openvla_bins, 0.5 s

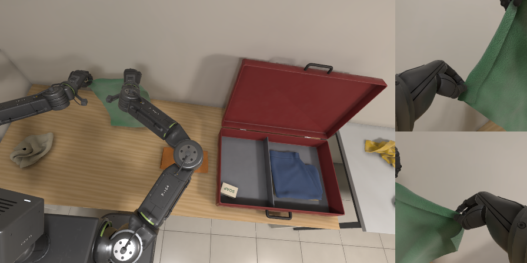R -285 -224 889, -16 -10 98, -3 -99 -10, 0, tips 19 38 102, 21 52 107, 4 47 105, -11 42 103, -23 43 92. L -480 -225 926, 1 -7 100, -24 97 7, 0, tips 14 -38 102, 13 -50 106, 2 -48 105, -11 -43 102, -23 -45 92. Base. Camera 1965, 12 -44 -89

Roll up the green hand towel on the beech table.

121 184 137 111 128 124 0 128 128 128 128 128 128 128 128 128 128 128 128 128 128 128 121 181 138 111 125 127 0 128 128 128 128 128 128 128 128 128 128 129 128 128 129 128 128 128 128
